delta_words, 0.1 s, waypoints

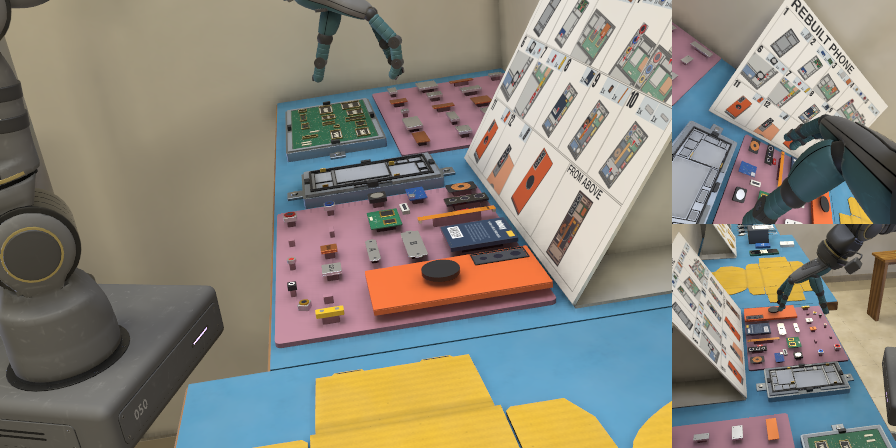R -1 184 887, 0 100 0, 96 0 -29, 81, tips 13 -10 103, 17 89 104, 3 86 105. Base. Camera 352, -6 39 92, 99 14 0

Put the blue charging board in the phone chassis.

R right 0 tipaway 0 close 17i496500500m501452468 B500500500
